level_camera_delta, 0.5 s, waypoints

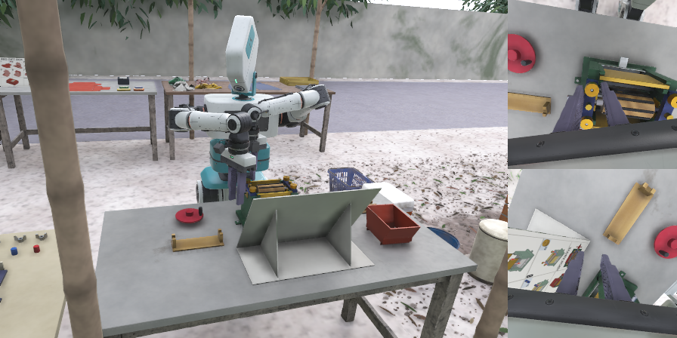R -29 551 1093, 0 100 0, -64 0 77, 32. L 7 571 1315, 0 100 0, 83 0 55, 32. Base. Camera 748, 2 37 93, 100 -5 0

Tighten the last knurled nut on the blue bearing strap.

R500500500500500500499 L500506500500386500500 B500500500
